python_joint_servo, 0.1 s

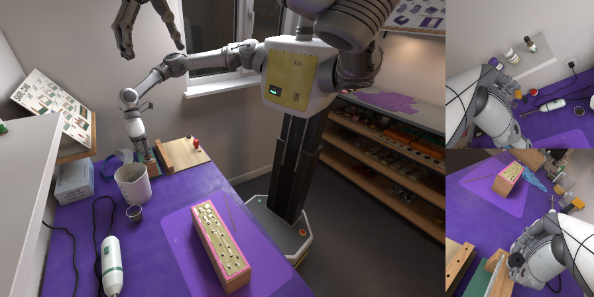R joints 56 67 -70 71 -56 55 108, 652 -329 146, -1 -2 -100, 34 94 -2, 19, tips 16 33 134, 26 69 135, 7 66 135, -11 47 60. L joints 110 38 -62 88 78 -98 72, 674 -7 606, 0 0 -100, -100 0 0, 104, tips 9 10 133, 25 -112 135, 6 -113 135, -11 -113 131. Torso joints 882. Base. Camera 893 461 687, -54 -61 -58, -74 67 -1
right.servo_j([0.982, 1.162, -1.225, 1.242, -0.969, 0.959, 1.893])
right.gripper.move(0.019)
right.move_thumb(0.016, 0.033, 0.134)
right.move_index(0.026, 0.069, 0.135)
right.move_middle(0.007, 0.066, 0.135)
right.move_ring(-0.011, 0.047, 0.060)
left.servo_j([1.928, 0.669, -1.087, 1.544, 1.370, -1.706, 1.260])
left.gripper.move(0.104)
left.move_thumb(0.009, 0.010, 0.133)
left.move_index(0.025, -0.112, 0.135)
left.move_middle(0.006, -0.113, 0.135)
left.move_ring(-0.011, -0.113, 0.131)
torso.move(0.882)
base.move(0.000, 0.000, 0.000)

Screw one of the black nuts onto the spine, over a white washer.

right.servo_j([1.019, 1.265, -1.338, 1.431, -1.106, 0.635, 2.398])
right.gripper.move(0.004)
right.move_thumb(0.015, 0.045, 0.130)
right.move_index(0.025, 0.061, 0.133)
right.move_middle(0.007, 0.063, 0.134)
right.move_ring(-0.011, 0.046, 0.061)
left.servo_j([1.929, 0.668, -1.087, 1.538, 1.370, -1.706, 1.256])
torso.move(0.881)
